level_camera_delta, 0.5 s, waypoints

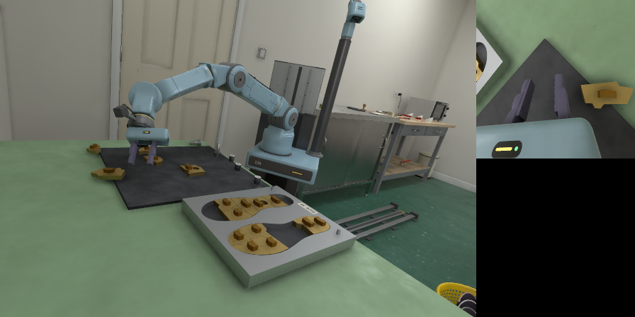R -220 260 650, 10 71 -69, -99 13 -2, 35. Camera 336, 5 31 95, 99 -17 0

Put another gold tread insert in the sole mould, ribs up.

R410511537489521497500
